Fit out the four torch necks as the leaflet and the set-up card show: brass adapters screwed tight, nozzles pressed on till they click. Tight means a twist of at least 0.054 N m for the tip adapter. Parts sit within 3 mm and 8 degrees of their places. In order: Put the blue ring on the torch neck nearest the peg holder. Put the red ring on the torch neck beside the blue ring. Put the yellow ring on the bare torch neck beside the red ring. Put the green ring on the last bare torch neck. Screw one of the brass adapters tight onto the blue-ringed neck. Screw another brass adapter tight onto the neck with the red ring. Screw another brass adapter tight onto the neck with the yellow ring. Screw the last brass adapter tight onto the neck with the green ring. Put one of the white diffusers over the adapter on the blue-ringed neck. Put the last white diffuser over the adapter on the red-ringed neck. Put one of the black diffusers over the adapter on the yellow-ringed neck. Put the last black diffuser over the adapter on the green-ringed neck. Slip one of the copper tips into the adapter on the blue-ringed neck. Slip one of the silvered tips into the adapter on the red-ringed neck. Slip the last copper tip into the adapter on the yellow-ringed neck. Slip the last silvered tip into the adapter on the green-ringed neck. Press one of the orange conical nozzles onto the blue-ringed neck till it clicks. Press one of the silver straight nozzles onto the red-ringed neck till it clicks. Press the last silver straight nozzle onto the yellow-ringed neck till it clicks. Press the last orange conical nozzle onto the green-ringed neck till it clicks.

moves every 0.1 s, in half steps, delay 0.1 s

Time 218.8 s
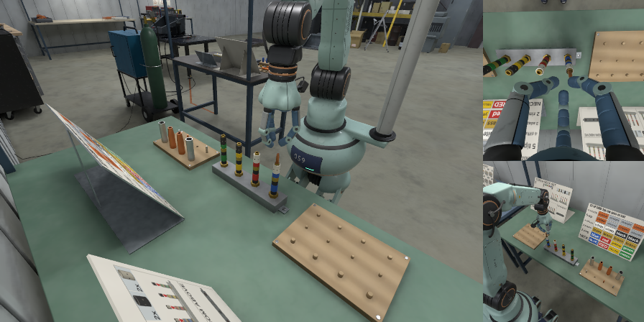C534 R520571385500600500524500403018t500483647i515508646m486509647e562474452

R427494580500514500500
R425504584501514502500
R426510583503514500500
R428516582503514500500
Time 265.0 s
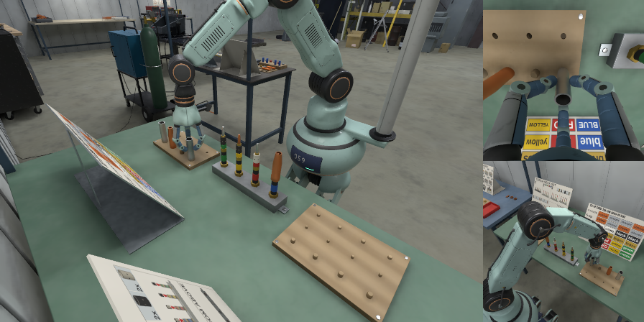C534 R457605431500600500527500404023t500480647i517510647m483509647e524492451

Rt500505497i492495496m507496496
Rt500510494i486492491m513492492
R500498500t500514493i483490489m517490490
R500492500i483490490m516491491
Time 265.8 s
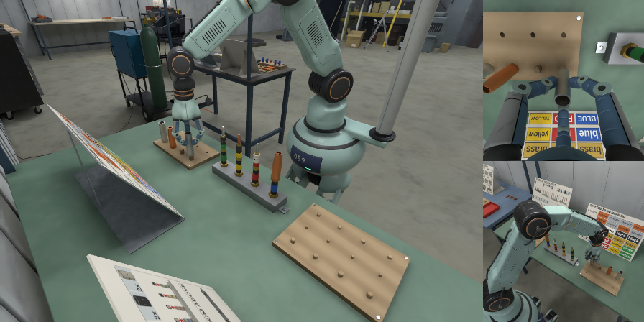C534 R457598431500600500527500404019t500482646i514509646m485509646e527490452

R515408490
R529402479
R547406470
R559416462
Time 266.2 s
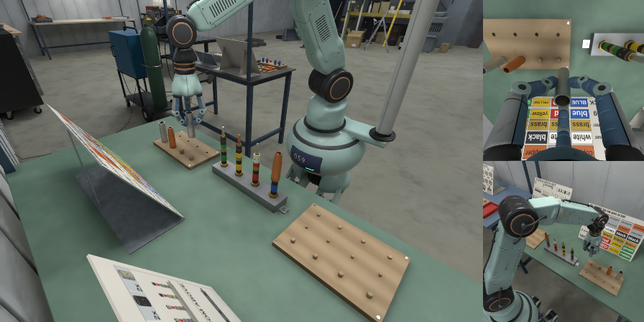C534 R461578428500600500527500404019t500482646i514509646m485509646e536483454

R567430453
R575438447m515490491
R580448444
R585456443
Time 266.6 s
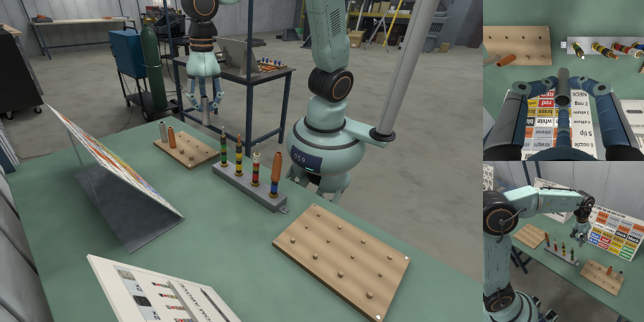C534 R477563417499600500527500404019t500482646i514509646m485509646e550476455

R586466442
R590474437
R590486437
R588496438
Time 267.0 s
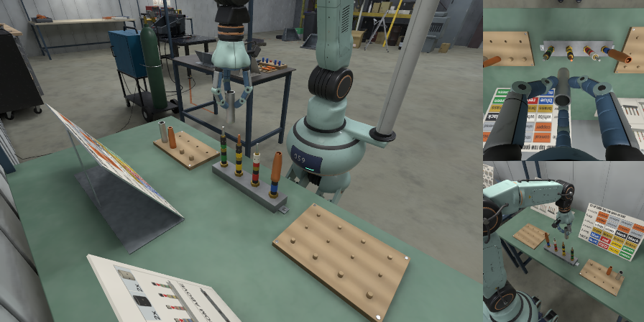C534 R496556404499600500527501404019t500482646i514509646m485509646e560473458

R579516445
R562532456
R534536476
R513532491
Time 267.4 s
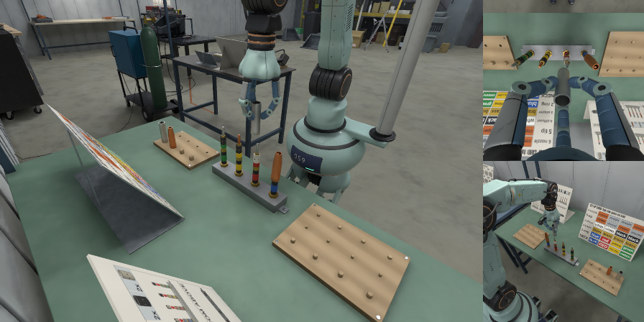C534 R511560394499600501527501404019t500482646i514509646m485509646e564472458

R502520499i486489492m515490492
R500508500
hold
hold
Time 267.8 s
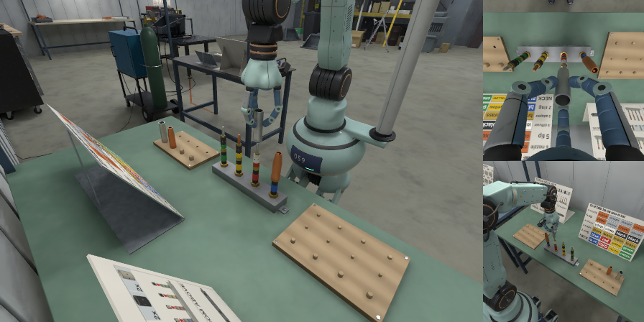C534 R512564393500600500527500404019t500482646i515508646m485508646e564472457

hold
R500502500
R499506498i484491491m513489492
R499508498
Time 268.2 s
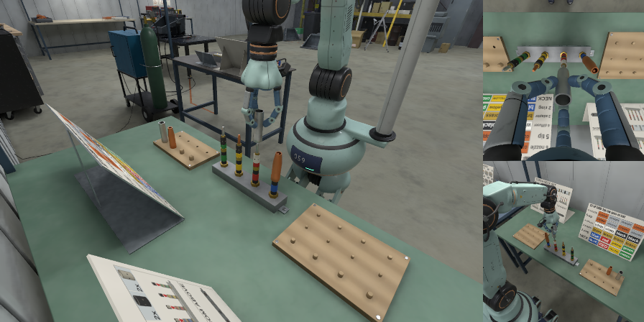C534 R512564393500600500527500404019t500482646i516507646m486509646e564472457

R499508498
R500510500
R500510500
R500508500
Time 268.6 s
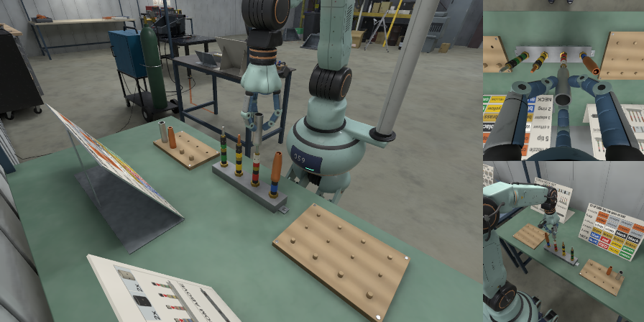C534 R512566393500600500527500404019t500482646i515508646m486508646e563472456

R500510500
R500510500i483492491
R500510500
R501510502
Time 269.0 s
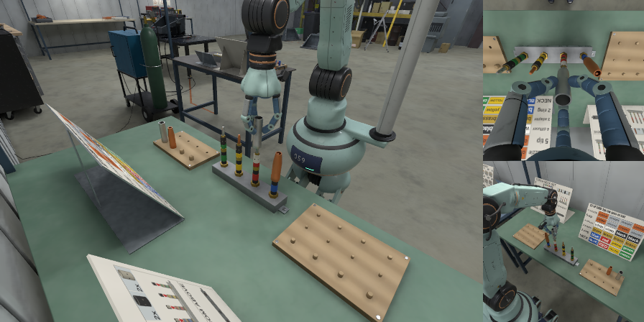C534 R512568393500600500527500404019t500482646i515508646m485508646e562473455

R501510502
R500508500
R499508498
R500510500
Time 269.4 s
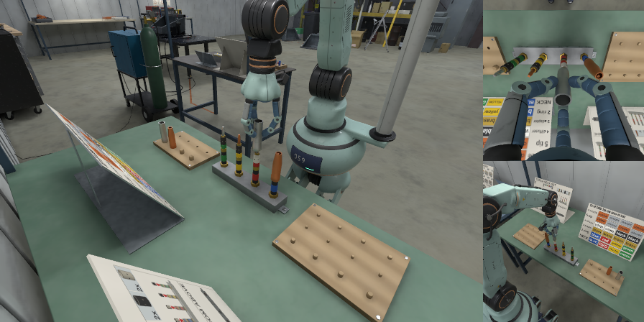C534 R512571393500600500527500404019t500482646i515508646m485508646e562473455

R500510500
R500510500
R500510500
R500510500
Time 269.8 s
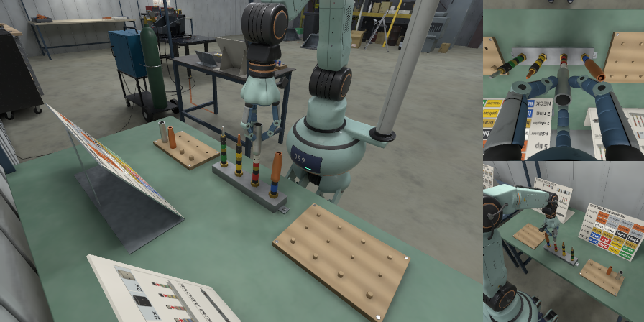C534 R512573393500600500527500404019t500482646i515508646m485508646e561473454

R500508500
R501508502
R503510500
R502510499
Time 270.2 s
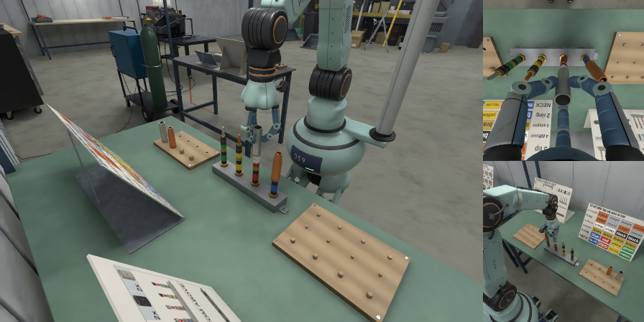C534 R512575393500600500527500404019t500482646i515508646m485508646e561473454

R500510500
R500510500
R500510500
R500510500
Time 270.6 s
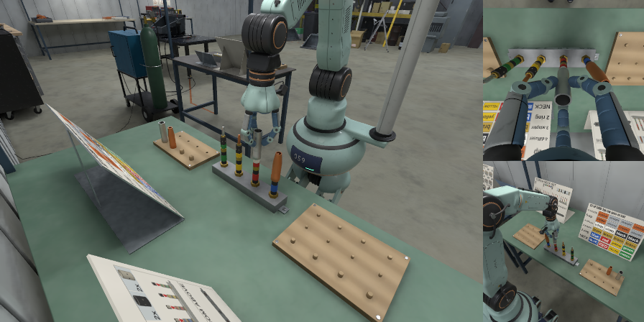C534 R512578393500600500527500404019t500482646i515508646m485508646e560474453

R500508500
R500508500
R500510500
R500510500
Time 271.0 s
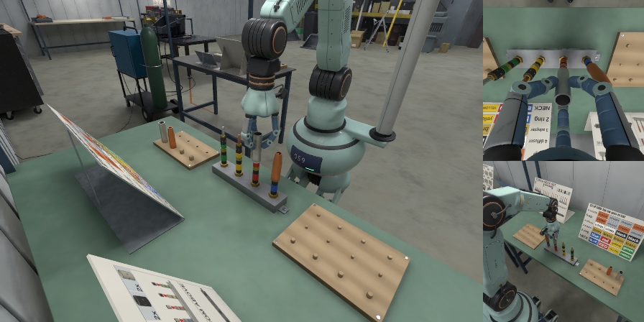C534 R512580393500600500527500404019t500482646i515508646m485508646e560474452

R500510500
R501510502
R501510502
R500506500
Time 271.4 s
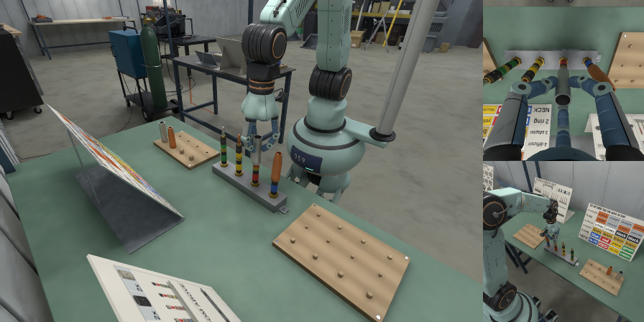C534 R512582393500600500527500404019t500482646i515508646m485508646e559475451

hold
hold
hold
R500502500t500520490i477486485m521486486
Rt500523487i473484481m525483482
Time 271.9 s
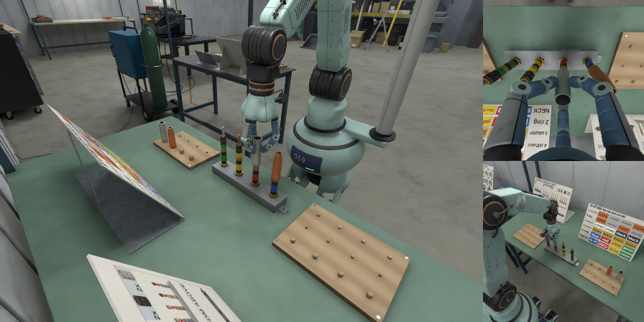C534 R512583393500600500527500404019t500482646i515508646m485508646e559475451

R502504499i473484480m525483481
R502506499t500523487
R500506500
R500508500
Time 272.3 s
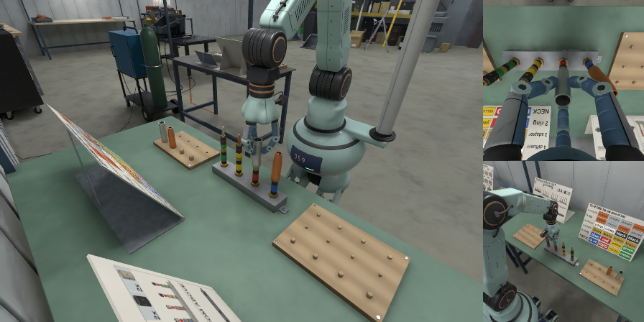C534 R512584393500600500527500404018t500482646i514508646m485508646e558475450

R500508500
R500510500
R500512500
R499514498
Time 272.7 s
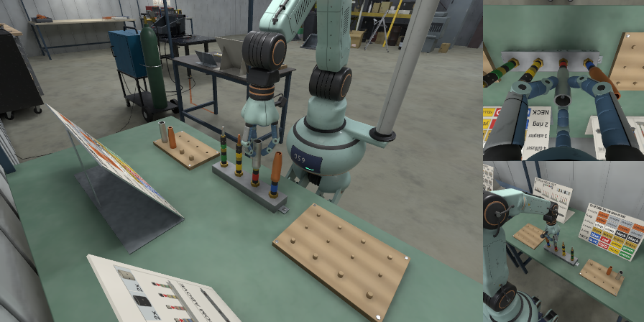C534 R512586393500600500527500404018t500482646i514508646m485507646e558475450

R500512500
R500512500
R500514500
hold
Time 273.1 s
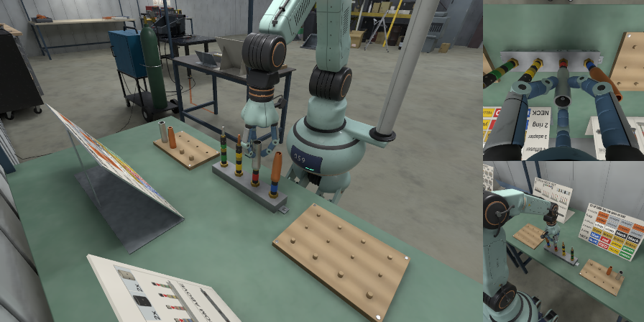C534 R512586393500600500527500404017t500482646i514508646m485507645e557476449

hold
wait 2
R500502500i474485482
R500496500
R500496500
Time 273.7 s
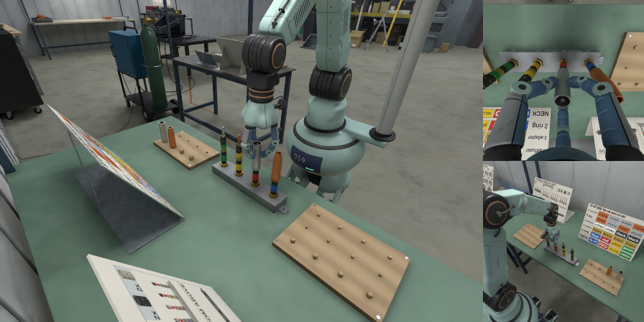C534 R512587393500600500527500404017t500482646i514508646m485507646e557476449

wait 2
Rt500512494i486492492m514491492
Rt500501500i499500500m501500500
Rt500498500i502501500m498501500
Rt500496500i503502500m497502500
Rt500496499i503502499m497501499
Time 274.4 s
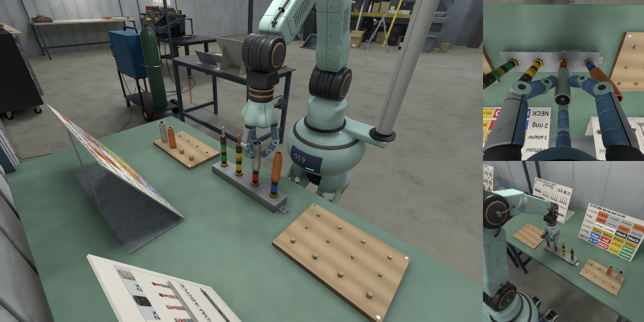C534 R512586393500600500527500404021t500480647i516509647m484509646e557476449

hold
Rt500499500i503502500m497502500
Rt500499501
Ri502502501m498502501
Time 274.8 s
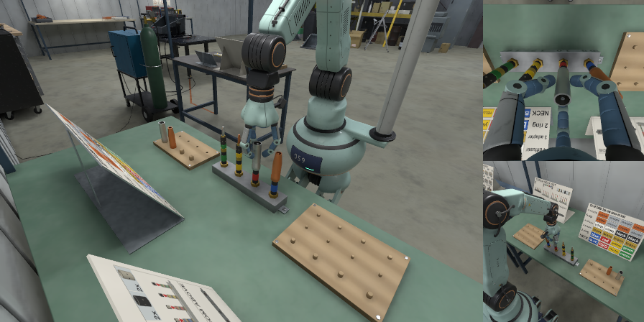C534 R512586393500600500527500404028t500477646i519510646m481510646e557476449

hold
hold
R500476500
R500452500
R498440501
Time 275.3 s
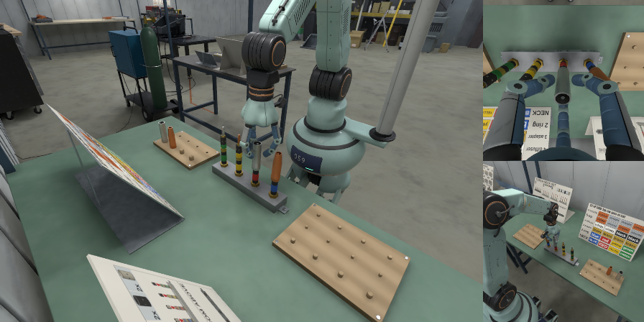C534 R512584393500600500527500404032t500476647i521512647m479512647e558475450

R492436506
R468448525
R440462547
R423480561
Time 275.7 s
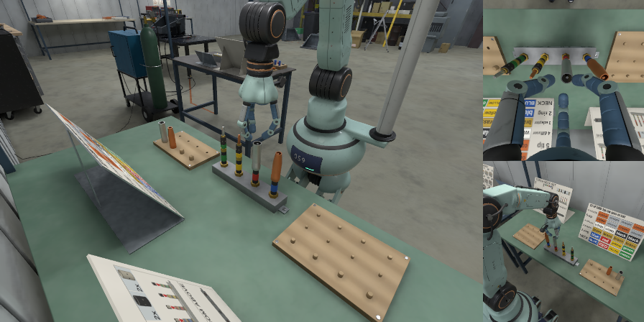C534 R509571395500600500527500404032t500476647i521512647m479512647e561473455

R417492566
R415500567
R413504568
R413510568
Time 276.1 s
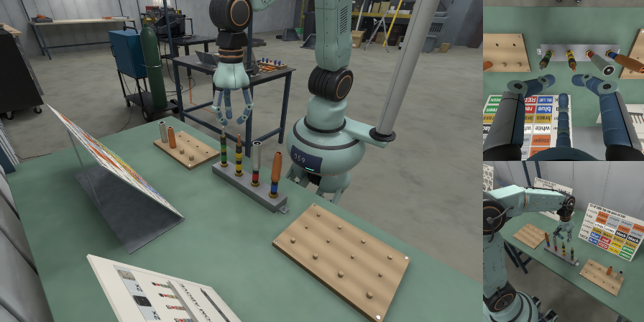C534 R491568409501600499527499404032t500476647i521512647m479512647e557474456

R412512569
R413514568
R416516568
R418518567
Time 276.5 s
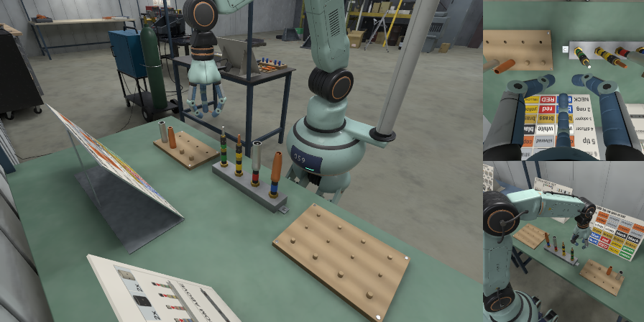C534 R472571424501600499527499404032t500476647i521512647m479512647e547477456

R415520567
R415524567
R415526567
R417528566
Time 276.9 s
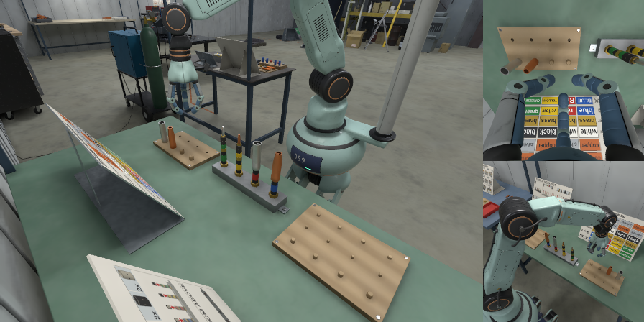C534 R454575439501600499527499404032t500476647i521512647m479512647e534484458

R417532566
R417536563
R422540559
R433548551
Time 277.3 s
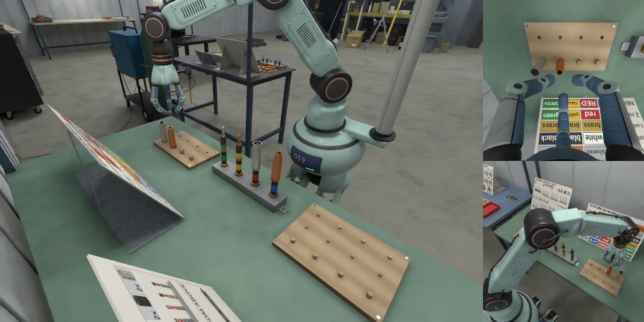C534 R436581453501600499527499404032t500476647i521512647m479512647e518494462

R450550540
R470544523
R490532507
R499520498501500502500
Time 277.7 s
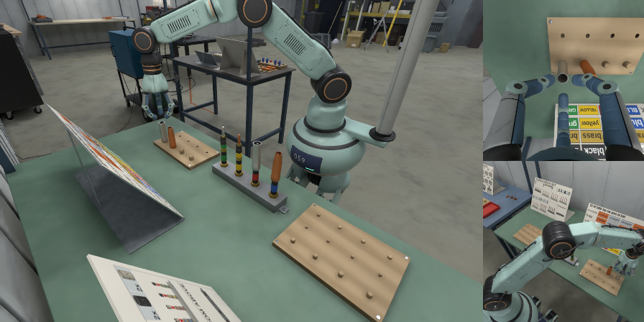C534 R425591463501600499527499404032t500476647i521512647m479512647e508505466

hold
hold
hold
hold
R500514500
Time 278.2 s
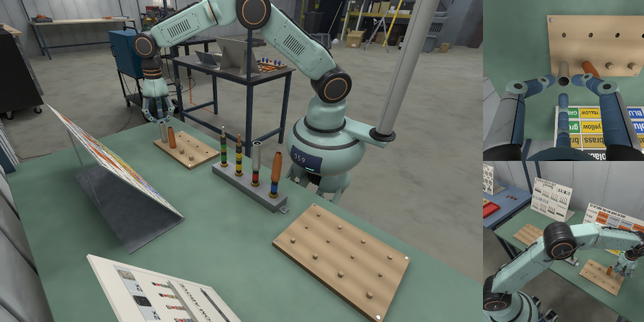C534 R424594462500600500527500404032t500476647i521512647m479512647e507505465

R500530500
R499536498
R499534498
R500534500
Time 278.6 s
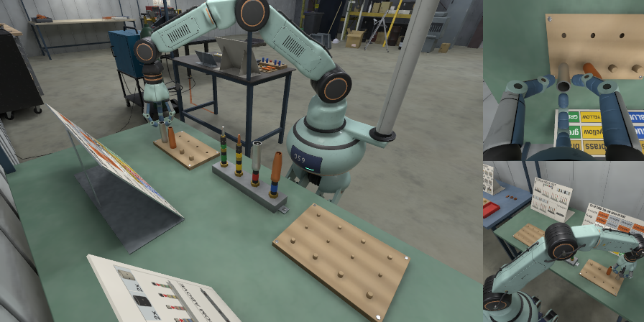C534 R424599462500600500527500404032t500476647i521512647m479512647e506507465

R500532500t500506500i496497500m504498500
R500520500
R500508500t500506500i495497500m504498500
Rt500506500i495497500m504498500
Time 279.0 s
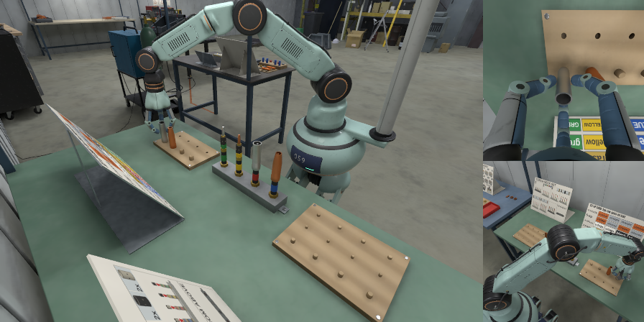C534 R424605462500600500527500404026t500480647i518510647m481511647e504509465

Rt500500499i499500500m504498500
Ri500500499m504497500
Rt500505498i494496497m504497498
Rt500511496i488493494m508495495
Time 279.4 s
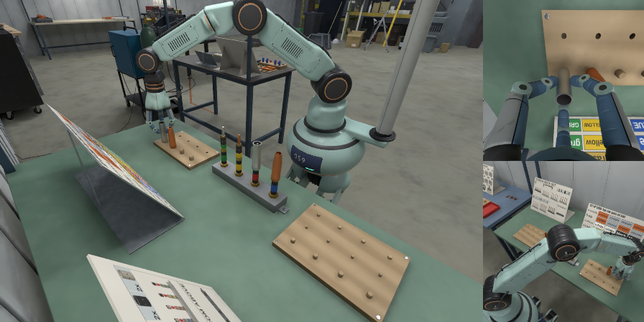C534 R424605462500600500527500404022t500481647i517510647m484509647e504509465

Rt500513496i486492494m511495494
R500494500
R500476500i487491493m511494494
R500454500i487490493
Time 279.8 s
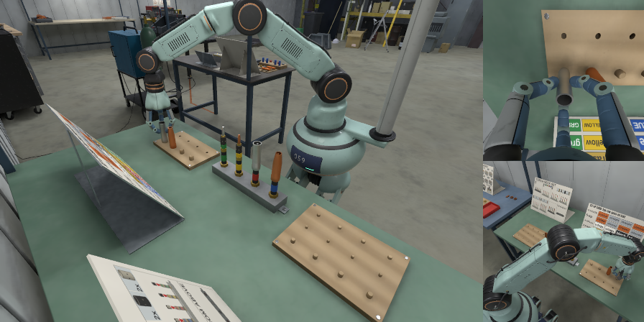C534 R424605462500600500527500404019t500484647i516510647m485509646e505509465

R502436499
R507424495t500510495i486490492m512494494
R523416484t500512494i484489491m513493493
R540414470t500513494i483488490m515492492
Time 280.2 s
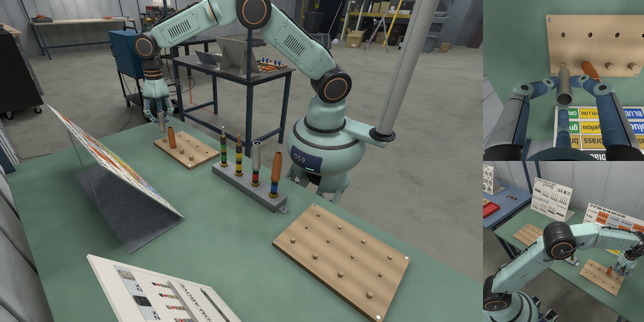C534 R425592462500600500527500404019t500483647i516510647m485508646e508504465

R558420457t500514493i482488489m515492491
R568430450
R573442444i482488490
R576450442
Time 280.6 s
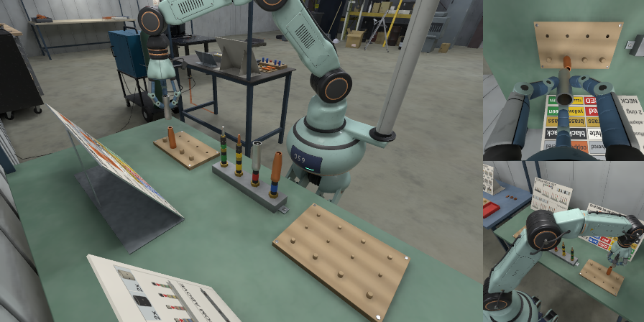C534 R436575453499600500527500404019t500484647i516510647m485508646e521492462

R578456441
R583460437
R585464436
R585468436
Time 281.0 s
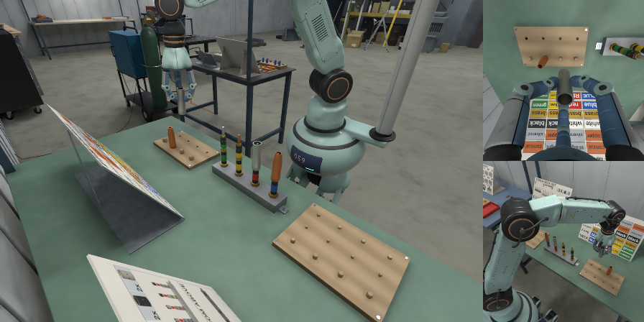C534 R454565440499600500527500404019t500484647i516510647m485508646e536482459

R583474437
R583476437t500513494i483487490m515493492
R585480433
R585484433
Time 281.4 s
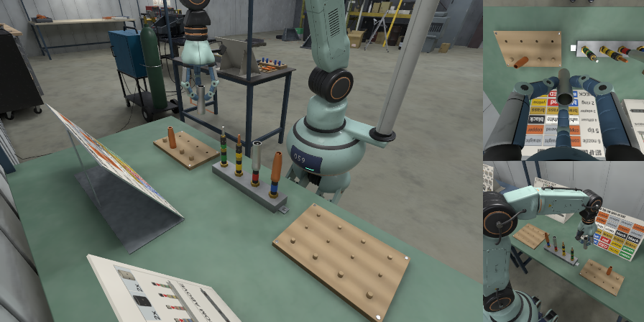C534 R472559426499600500527501404019t500484647i516510647m485508646e551475458

R588490434
R586498435
R575512443
R560526453
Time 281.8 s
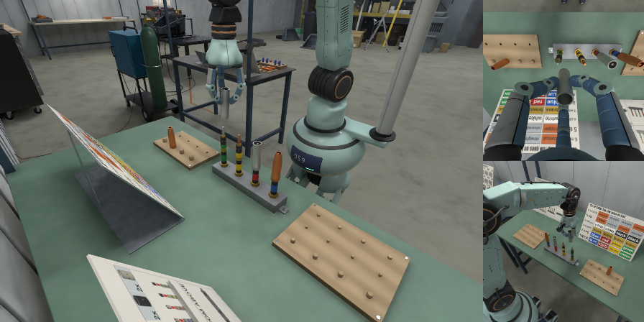C534 R491557412499600501527501404019t500484647i517509647m486509646e561472459

R534532471
R510528490
R500518500i482489489m515493492
hold
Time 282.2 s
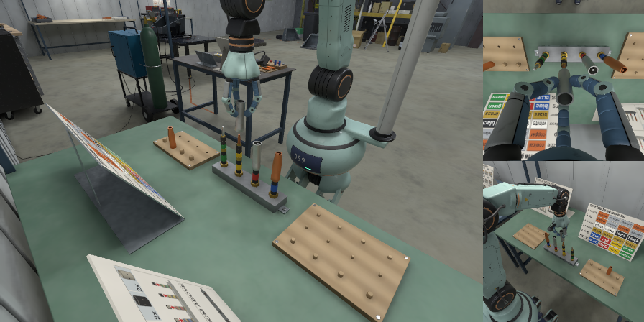C534 R500563406500600501527501404019t500484647i517509647m486509646e562472459

hold
hold
R500500500
hold
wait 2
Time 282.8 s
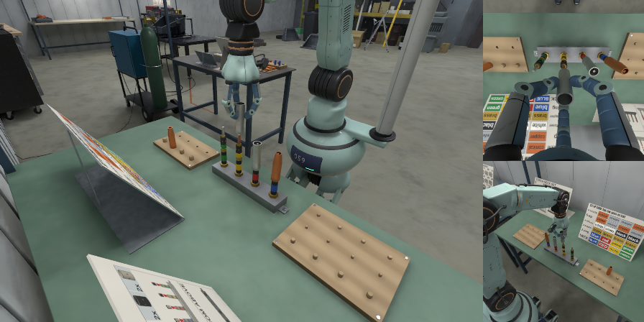C534 R500564406500600500527500404019t500484647i517510647m486509646e562472458

R500502500
R498504501
R498508501
R500510500
R500510500
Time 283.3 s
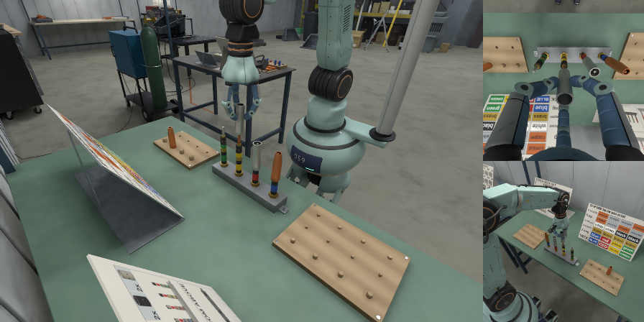C534 R499565406500600500527500404019t500484647i517510647m486509646e562472458

R500510500
R500510500
R500510500
R500510500
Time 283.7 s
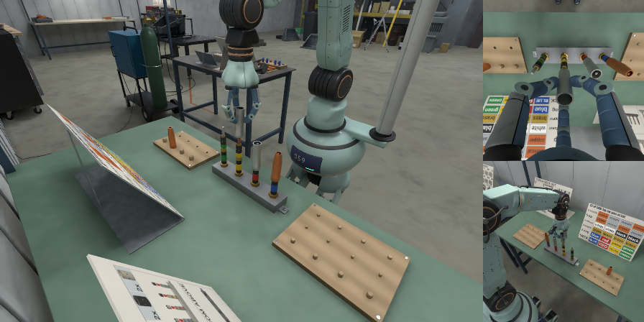C534 R499567406500600500527500404019t500484647i517510647m486509646e561472458

R500510500
R500510500
R500510500t501513494m514494493
R500510500
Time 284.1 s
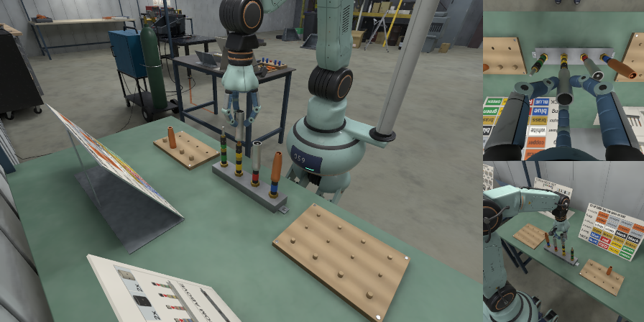C534 R499570406500600500527500404019t500484647i517510647m486509646e560473457

R500510500
R500510500
R501510502
R501510502
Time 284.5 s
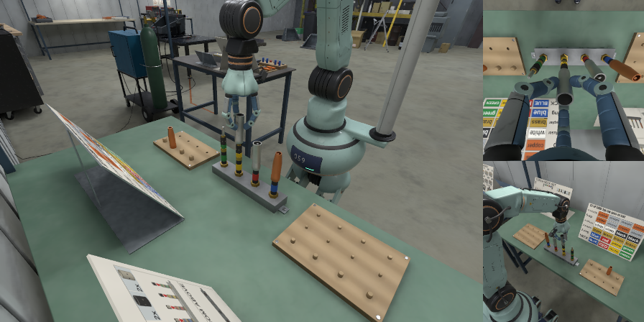C534 R499572406500600500527500404019t500484647i517510647m486509646e560473456

R500510500
R499510498
R500510500
R500510500
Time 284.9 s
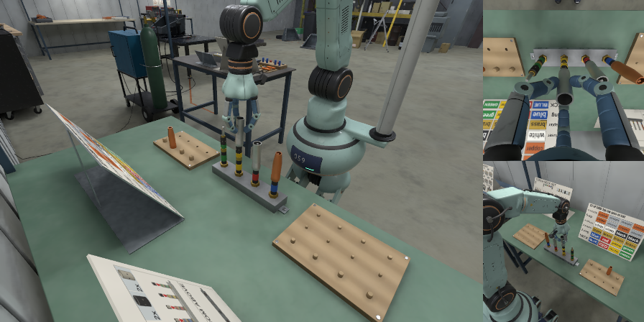C534 R499574406500600500527500404019t500484647i517510647m486509646e559473456

R500510500
R500510500t501513494i481488489
R500510500t501513494
R500510500t501513494
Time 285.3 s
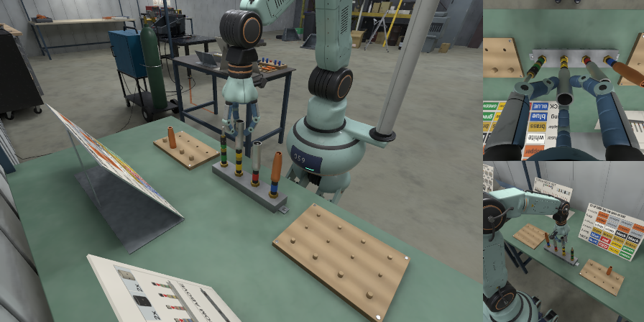C534 R499577406500600500527500404019t500484647i517510647m486509646e558474455

R499510498t501513494
R499510498t501513494
R500510500t501513494
R500510500t501513494
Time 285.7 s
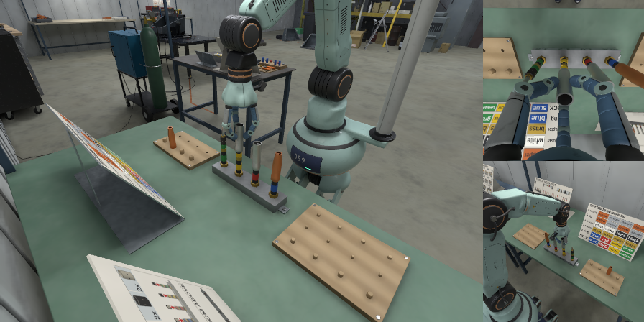C534 R499579406500600500527500404019t500484647i516510647m486509646e557474454

R500510500t501513494m513493493
R500510500t501513494
R500510500t501513494
R500508500t501513494
